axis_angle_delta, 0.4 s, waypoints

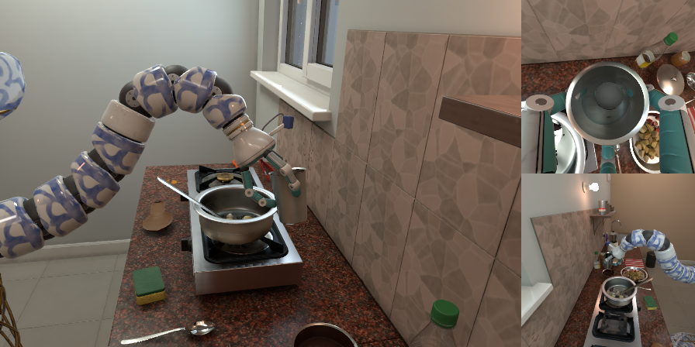R 693 475 1085, 62 16 -77, 15 -99 -9, 62, tips 0 -43 146, 36 21 146, -28 16 145. Camera 1021 -138 1403, -50 78 -37, 84 55 3

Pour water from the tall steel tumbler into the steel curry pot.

position: -8.5 2.3 -0.3; rotation: -0.47 -0.86 -0.19 20.4; gripper: 4.6; thumb: 0.0 1.9 -0.4; index: -2.2 -1.2 -0.7; middle: 1.4 -0.8 -0.5
